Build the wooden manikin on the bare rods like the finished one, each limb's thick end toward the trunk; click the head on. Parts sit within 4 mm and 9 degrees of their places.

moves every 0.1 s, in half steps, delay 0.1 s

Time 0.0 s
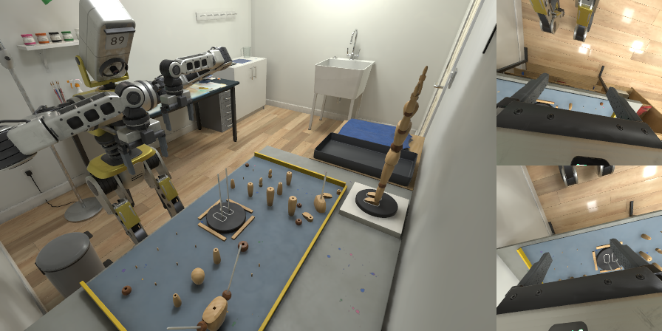C534 R420604407500600500558500582110e363565366 L428603480500600500558500582110e467550541

hold
B504500500
B514500500
B527500500
B540500500
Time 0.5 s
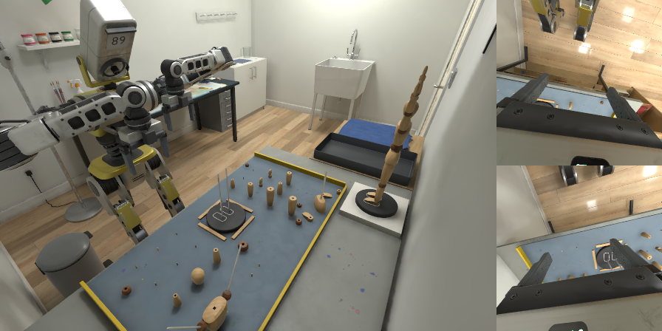C534 R425604404500600500558500582110e368565363 L432603477500600500558500582110e472550537

B550500500
B557500500
B561500500
B561500500
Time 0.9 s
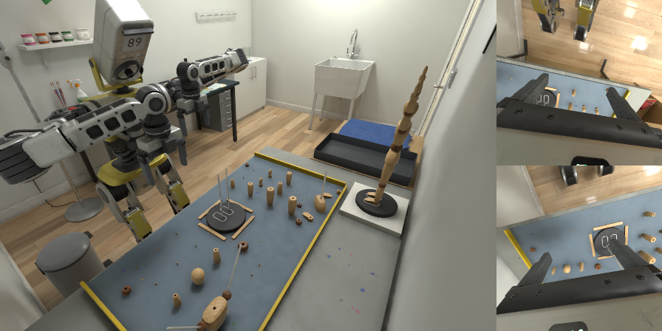C534 R442604392500600500558500582110e382565353 L450603465500600500558500582110e486550527

B557500500
B551500500
B542500500
B530500500
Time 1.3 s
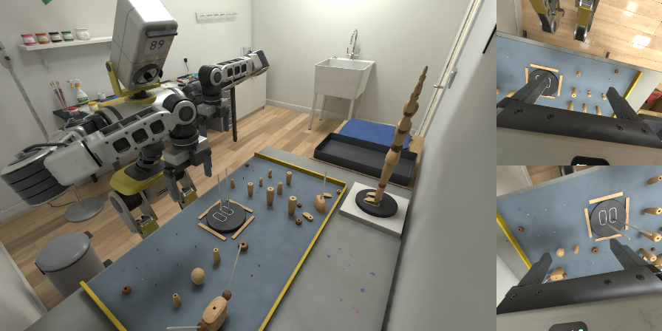C534 R464604377500600500558500582110e407565336 L472603449500600500558500582110e511550510

B517500500
hold
hold
hold
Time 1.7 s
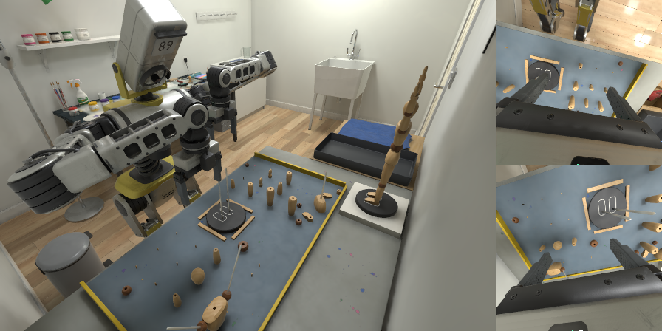C534 R467604374500600500558500582110e410565333 L475603447500600500558500582110e514550507

hold
hold
hold
hold
R494506493504512499500 L516504490500488500460
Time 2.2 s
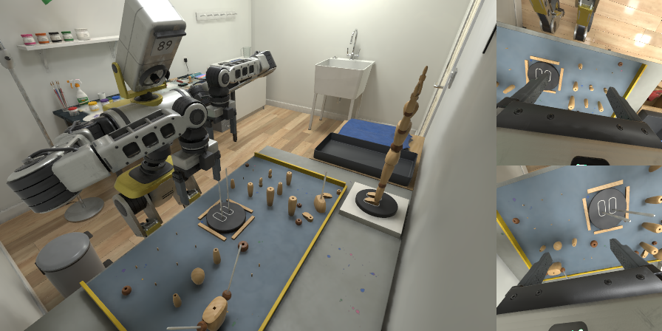C534 R467604374500600500558500582110e410565333 L475603447500600500558500582110e514550508

R485512483508524500500 L534510479499472502460
R479518472513538501500 L553516466499454502460
R473524466516550500500 L571520454497440503460
R468528461520560499500 L582524447497432503465e508512490
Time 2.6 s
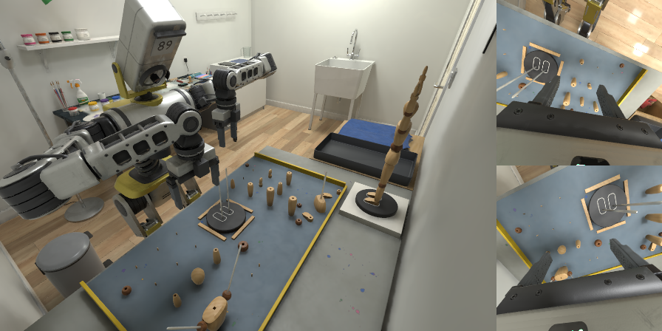C534 R464607370501600507574495566110e401569329 L484605441499600499534502594054e516554507

R464530455521564501500 L587526445497428503500e506508484
R464530455521566501500 L589524443497428503500e507508478
R466530455523566501500 L591524442495426503500e507510471
R466530453523566501500 L591526442495426503500e508510465
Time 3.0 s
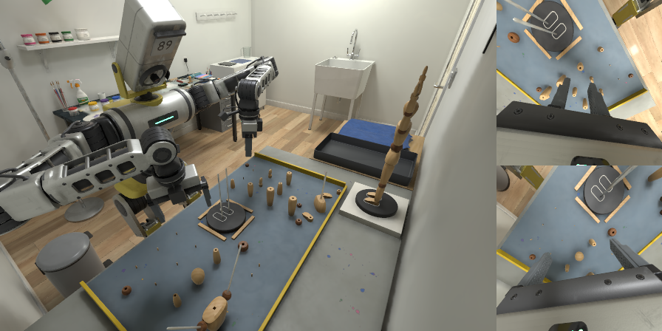C534 R456614360508597521597487522110e382575327 L503611429497600495481504598034e517556502

R466530453521566501500 L591526442497426503500
R468530452521566501500 L589526443497426503500
R469530450520566499500 L587528445496426501500
R467530450520566499500 L582534449496426501500
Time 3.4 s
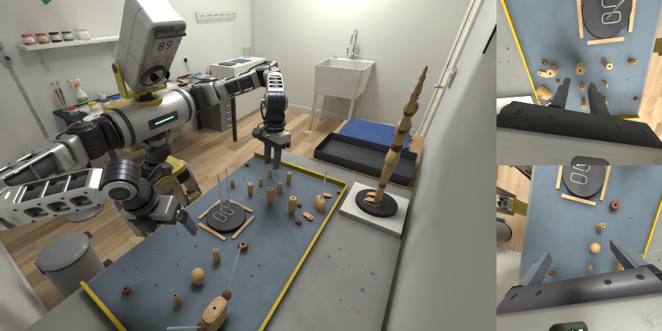C534 R449620350521593530594488469110e363579329 L523617417498600492431505572034e519559492

R468528452521564501500 L577540452495426503500
R470526456521558501500 L571548456495426503500
R475522459516552500500 L564556459495426503500e500522449
R482516467512538499500 L555564466496426501500
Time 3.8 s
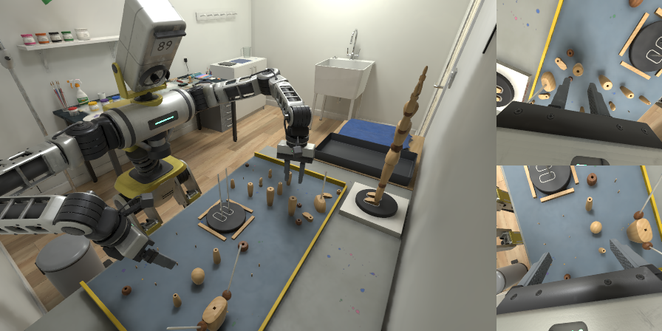C534 R442626340536588531570496428110e350580335 L539627407501599489403503524034e519564481

R487512481508524500500 L549570471496426501500
R494506491504512501500 L538576478495432503500
R500502498500504500500 L529574485495440503500
L518558491496454501500
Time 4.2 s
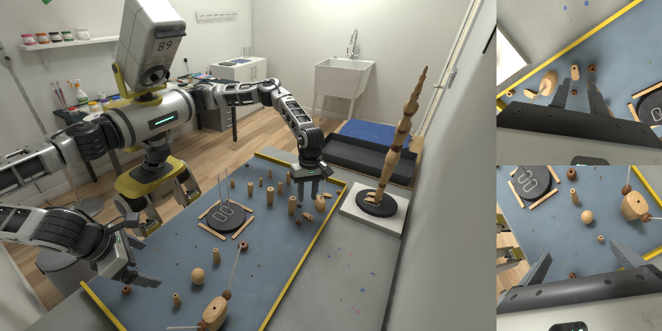C534 R440629336541587529557501418110e347580336 L549642402504599488404501471034e519572472

L509540496498470500500
L504520499500484500500
hold
hold
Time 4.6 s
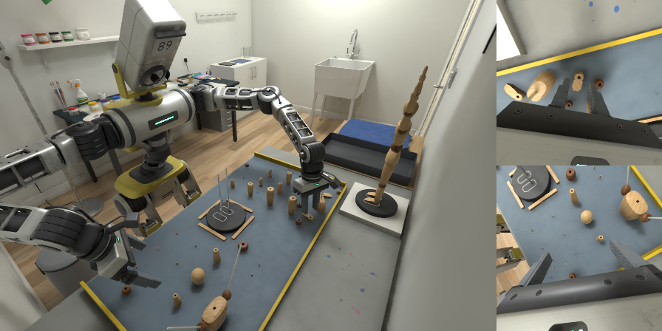C534 R440629336541587528557500418110e347580336 L551650401506599488412500452034e519575471

hold
hold
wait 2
L501518498
L505538495
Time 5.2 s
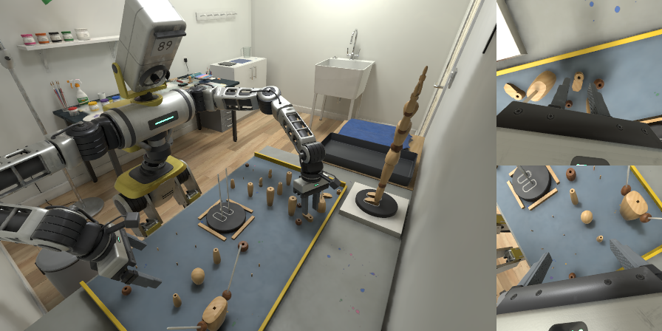C534 R440629336541587528557500418110e347580336 L551651401507599488412500453034e519576470

L505544495
L503536495
L501520498
hold
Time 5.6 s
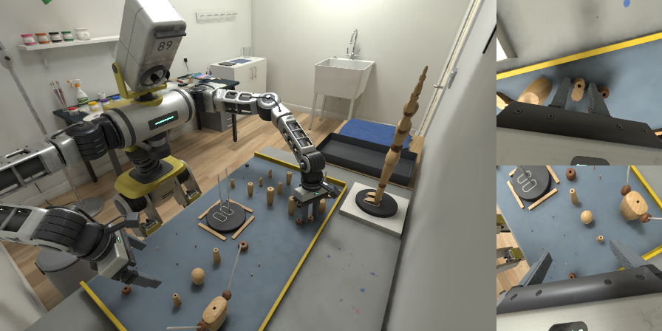C534 R440629336541587528557500418110e347580336 L552659400506599488412500453034e518581467

L500500500
L500500500500500500466
L500500500
hold
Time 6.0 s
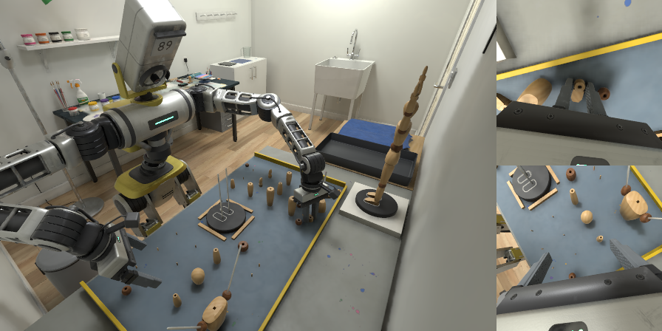C534 R440629336541587528557500418110e347580336 L552659400506599488412500453020e518581467

hold
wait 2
L500480500
L498458500
L492430500500496500500
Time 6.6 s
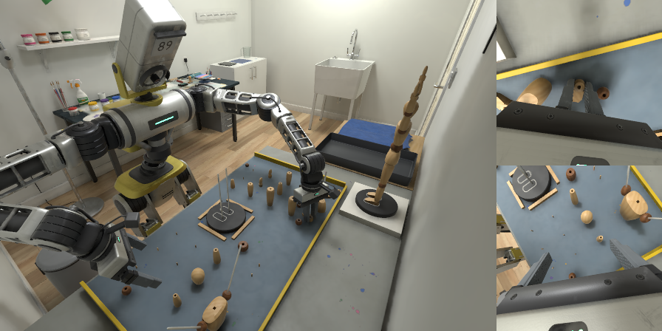C534 R440629336541587528557500418110e347580336 L552656400507599488412500453020e518578469

L484412502500494500500
L480400503500490500500
L476396504500488500500
L474392502500490500500e492436516
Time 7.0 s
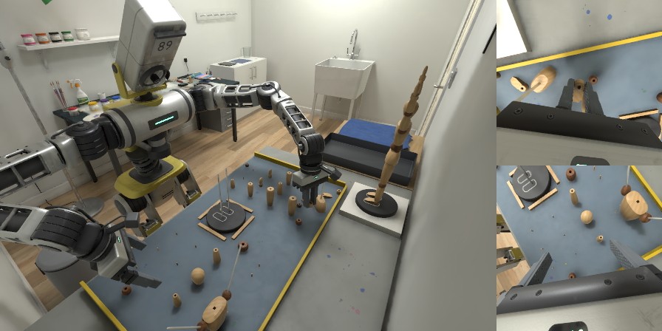C534 R440629336541587528557500418110e347580336 L549639400507599488414500449020e519569472

L472392503500490502500e487436514
L470396503500488502500
L464398505500488500500
L454402505500488500500
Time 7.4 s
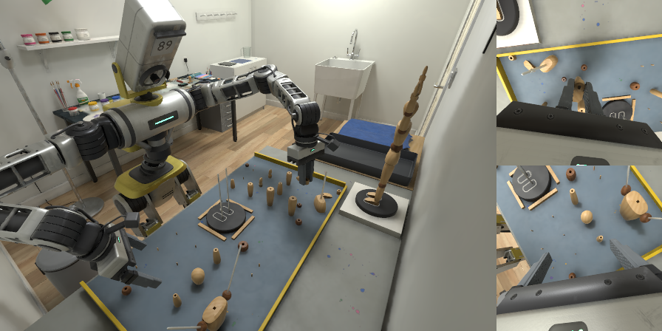C534 R440629336541587528557500418110e347580336 L542613401508599488420500440020e515553477

L442408506500486502500
L428424508500486502500
L414438509500486500500
L404460511502488500500
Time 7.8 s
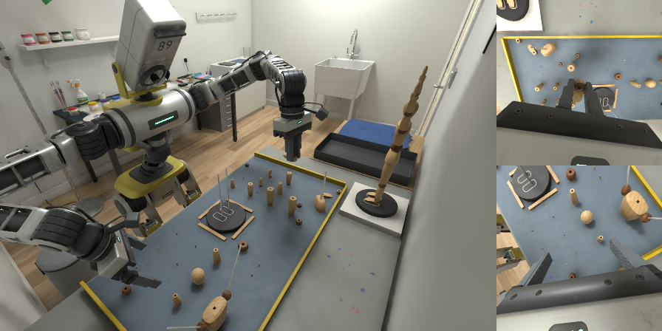C534 R440629336541587528557500418110e347580336 L527594402510599489426500433020e511542480

L396482511500488502500e478462512
L391502510500488502500
L392512512500488500500
L395524509500488500500
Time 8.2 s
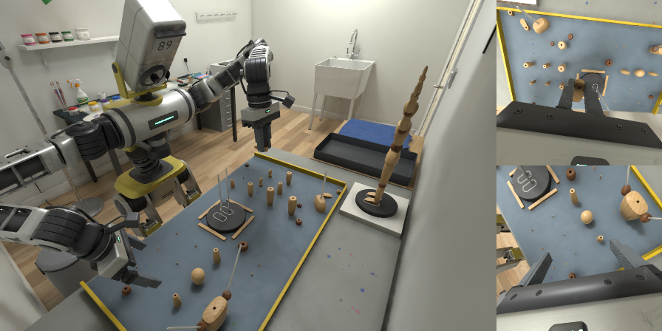C534 R440629336541587528557500418110e347580336 L504591405511599491433500426020e506535482

L400538510500488502500
L410546510500488502500
L424548509500490502500
L446542505500494502500
